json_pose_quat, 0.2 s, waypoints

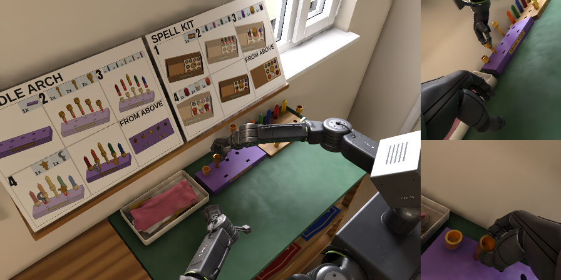R 666 3 87, 3 27 -96, 100 -9 1, 21, tips 13 21 104, 20 56 105, 5 55 105, -8 36 47, -18 35 43. L 467 187 69, 15 -8 -99, -87 45 -17, 38, tips 13 -14 105, 18 -64 105, 3 -64 105, -10 -65 102, -23 -67 92. Base. Camera 19 597 1091, 53 -45 -72, -65 -76 0
{"right": {"position": [0.666, 0.003, 0.087], "rotation": [0.089, -0.731, -0.668, -0.102], "gripper": 0.021, "thumb": [0.013, 0.021, 0.104], "index": [0.020, 0.056, 0.105], "middle": [0.005, 0.055, 0.105], "ring": [-0.008, 0.036, 0.047], "little": [-0.018, 0.035, 0.043]}, "left": {"position": [0.467, 0.187, 0.069], "rotation": [0.045, -0.518, 0.851, -0.072], "gripper": 0.038, "thumb": [0.013, -0.014, 0.105], "index": [0.018, -0.064, 0.105], "middle": [0.003, -0.064, 0.105], "ring": [-0.010, -0.065, 0.102], "little": [-0.023, -0.067, 0.092]}, "base": [0.000, 0.000, 0.000]}

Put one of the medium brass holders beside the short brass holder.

{"right": {"rotation": [0.088, -0.732, -0.668, -0.100], "gripper": 0.026, "thumb": [0.013, 0.020, 0.104], "index": [0.020, 0.058, 0.105], "middle": [0.005, 0.057, 0.105]}, "left": {"rotation": [0.044, -0.524, 0.848, -0.073], "gripper": 0.037, "index": [0.018, -0.063, 0.105], "ring": [-0.010, -0.064, 0.102]}}
